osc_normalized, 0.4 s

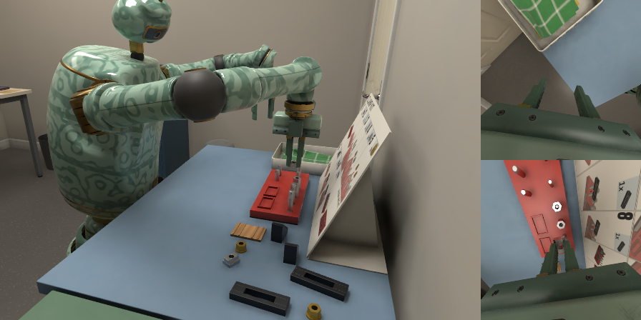R 581 -201 132, -1 0 -100, 97 -24 -1, 13. L 514 236 144, 0 0 -100, -90 -44 0, 55. Base. Camera 467 -986 430, -2 93 -36, 100 3 2

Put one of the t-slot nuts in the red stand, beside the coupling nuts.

[0.103, 0.368, -0.023, -0.011, -0.004, -0.001, 1.00, 0.000, 0.000, 0.000, 0.000, 0.000, 0.000, -0.01, 0.000, 0.000, 0.000]
